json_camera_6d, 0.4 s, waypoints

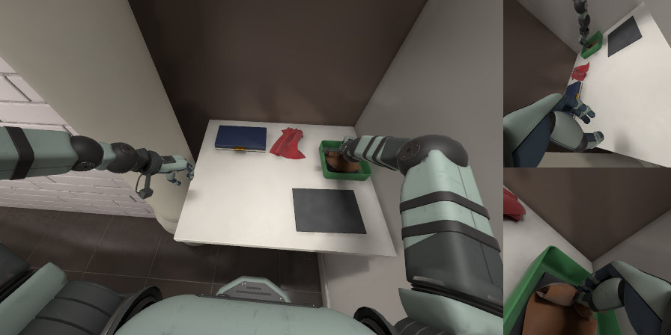R 388 -73 823, 11 37 92, 43 -85 29, 0, tips 12 32 105, 19 41 105, 5 43 106, -8 36 47. L -215 38 607, 0 58 82, -77 52 -37, 24, tips 13 -21 104, 20 -58 106, 5 -58 106, -8 -33 56. Base. Head 5 54. Camera 670, 0 -58 -81
{"right": {"position": [0.388, -0.073, 0.823], "rotation": [-0.896, -0.366, 0.253, 0.431, -0.854, 0.292], "gripper": 0.000, "thumb": [0.012, 0.032, 0.105], "index": [0.019, 0.041, 0.105], "middle": [0.005, 0.043, 0.106], "ring": [-0.008, 0.036, 0.047]}, "left": {"position": [-0.215, 0.038, 0.607], "rotation": [0.634, 0.630, -0.449, -0.773, 0.518, -0.366], "gripper": 0.024, "thumb": [0.013, -0.021, 0.104], "index": [0.020, -0.058, 0.106], "middle": [0.005, -0.058, 0.106], "ring": [-0.008, -0.033, 0.056]}, "base": [0.000, 0.000, 0.000], "head": [0.080, 0.949]}

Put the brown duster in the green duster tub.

{"right": {"position": [0.387, -0.066, 0.830], "rotation": [-0.917, -0.327, 0.227, 0.386, -0.870, 0.306], "gripper": 0.000, "thumb": [0.017, 0.065, 0.086], "index": [0.015, 0.027, 0.097], "middle": [0.004, 0.027, 0.095], "ring": [-0.008, 0.035, 0.048]}, "left": {"position": [-0.214, 0.038, 0.607], "rotation": [0.634, 0.629, -0.449, -0.773, 0.518, -0.366], "gripper": 0.024, "thumb": [0.013, -0.021, 0.105], "index": [0.020, -0.059, 0.105], "middle": [0.006, -0.059, 0.105], "ring": [-0.008, -0.033, 0.055]}, "base": [0.000, 0.000, 0.000], "head": [0.073, 0.949]}
